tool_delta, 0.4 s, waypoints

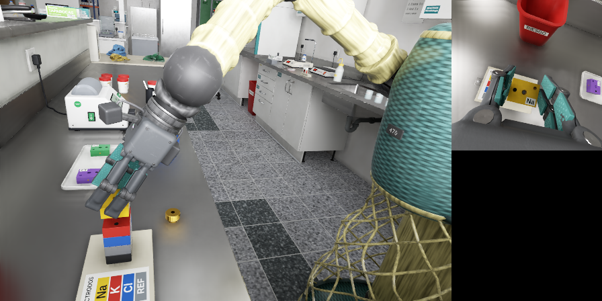R -165 268 382, -54 83 -15, -27 0 96, 53. Camera 413, 4 42 91, 100 -10 0

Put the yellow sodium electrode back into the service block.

R496499505500500500492
